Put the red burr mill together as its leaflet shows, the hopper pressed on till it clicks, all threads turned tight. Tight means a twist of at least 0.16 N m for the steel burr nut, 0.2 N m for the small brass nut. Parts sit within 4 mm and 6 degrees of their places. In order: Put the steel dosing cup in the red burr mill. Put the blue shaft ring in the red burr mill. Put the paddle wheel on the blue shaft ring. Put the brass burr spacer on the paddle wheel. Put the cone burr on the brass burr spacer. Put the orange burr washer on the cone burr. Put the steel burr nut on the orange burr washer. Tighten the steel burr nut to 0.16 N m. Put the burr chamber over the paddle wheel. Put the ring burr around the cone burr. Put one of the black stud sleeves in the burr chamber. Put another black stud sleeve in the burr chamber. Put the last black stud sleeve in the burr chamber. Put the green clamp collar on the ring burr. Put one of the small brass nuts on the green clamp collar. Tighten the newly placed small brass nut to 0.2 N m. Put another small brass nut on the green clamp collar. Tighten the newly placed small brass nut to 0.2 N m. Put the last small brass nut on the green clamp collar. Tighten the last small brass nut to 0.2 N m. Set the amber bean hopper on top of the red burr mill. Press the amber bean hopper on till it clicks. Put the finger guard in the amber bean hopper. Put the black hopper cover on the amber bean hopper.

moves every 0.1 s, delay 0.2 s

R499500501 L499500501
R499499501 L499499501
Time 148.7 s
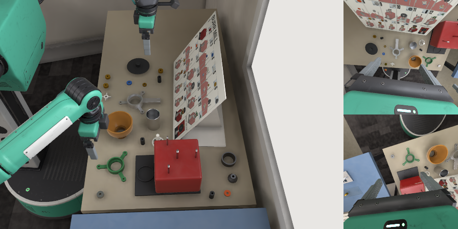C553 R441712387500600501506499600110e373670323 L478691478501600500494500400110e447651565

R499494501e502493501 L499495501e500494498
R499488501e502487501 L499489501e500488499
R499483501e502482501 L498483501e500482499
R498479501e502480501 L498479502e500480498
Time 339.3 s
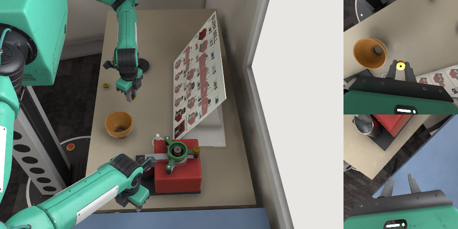C553 R467742348500600500583500445041e414643286 L460753461499600500542500591022e447706551

L525485458500465500500e532490457
L526485458500465499500e532486457
L524486459500465500500e527486457
L525484457500464500500e524485456
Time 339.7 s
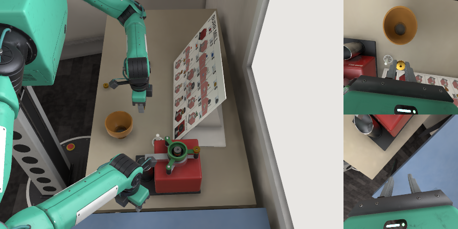C553 R467743348500600500583500445041e414643286 L472746443500600500490500599022e459705531

L524484458500465499500e519486456
L525484458500465499500e518483456
L525484459499465500500e512486455
L522486463499468500500
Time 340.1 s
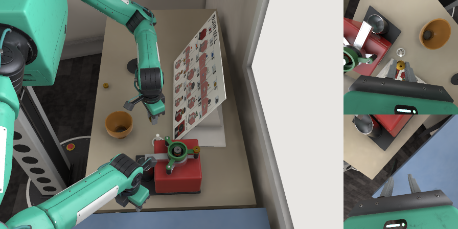C553 R467742348500600500583500445041e414643286 L483740424500600501440499580022e468698512

L518489469500474499500
L511493481500484499500
L504497493499493499500
hold
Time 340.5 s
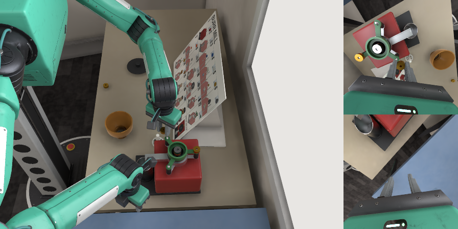C553 R467743348500600500583500445041e414643286 L492734408500600500412499547022e470695497

L499500503500500500500
hold
hold
L500505503
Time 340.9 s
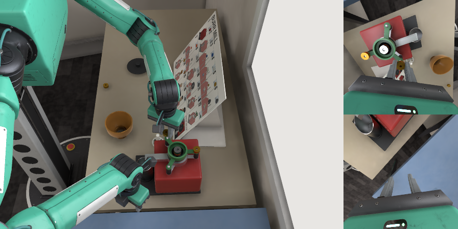C553 R467742348500600500583500445041e414643286 L493733408500600500410500544022e470695497

L502511508
L502513508
L500512504
L499512501
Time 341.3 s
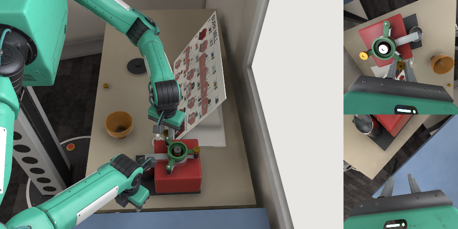C553 R467743348500600500583500445041e414643286 L494736410500600500410500544022e469697499

L499512500
L499508501
hold
hold
